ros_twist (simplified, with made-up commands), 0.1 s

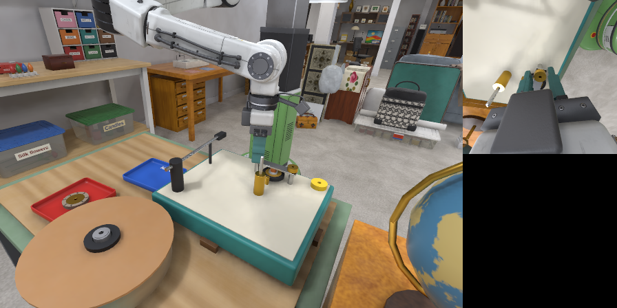R 526 324 921, 0 0 -100, -84 -55 0, 33. Base. Camera 981 618 1208, -67 -57 -47, -66 75 4

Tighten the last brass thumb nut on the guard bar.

twist: {linear: {x: -0.001, y: -0.001, z: 0.003}, angular: {x: 0.00, y: -0.01, z: 2.02}}
gripper: {position: 0.033}
cmd_vel: {linear: {x: 0.000, y: 0.000}, angular: {z: 0.00}}
